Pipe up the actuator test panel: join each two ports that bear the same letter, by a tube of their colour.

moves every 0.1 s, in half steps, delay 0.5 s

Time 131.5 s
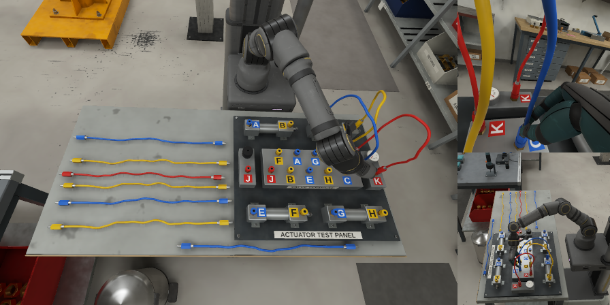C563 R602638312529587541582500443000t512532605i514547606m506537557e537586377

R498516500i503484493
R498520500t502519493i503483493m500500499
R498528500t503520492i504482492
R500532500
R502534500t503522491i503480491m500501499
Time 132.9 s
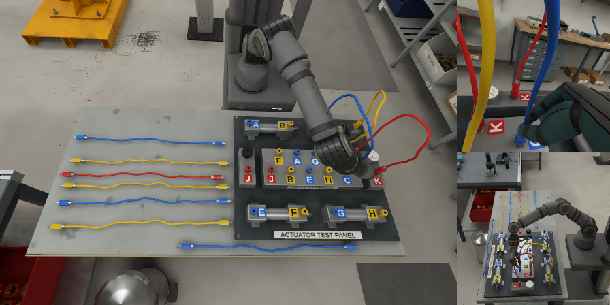C563 R602639312530587540582499443000t513531605i515546606m506537554e537586377

Rm500500499
hold
Rt503523490i504478490
Rt503518493i503483493m500499501
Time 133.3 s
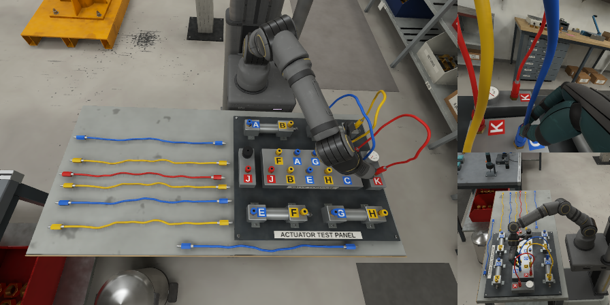C563 R602638312528587541582500443000t512531605i514546606m506538553e537586377

Rt502515495i502486495
Rt502510496i502492496m500500502
Rt501499499i500502499m499499506
R498496500t501492499i499510499m499499505
Rt502491500i499511500m500499506
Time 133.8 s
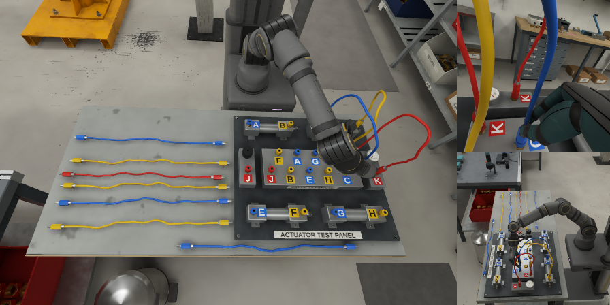C563 R602637312528587541582501443000t512531605i513546606m506537553e537586378

Rt501492500m500500504
Rt500496500i499503500m500500502
Rt500499500m500500502
R496496498
R488478490500502498500
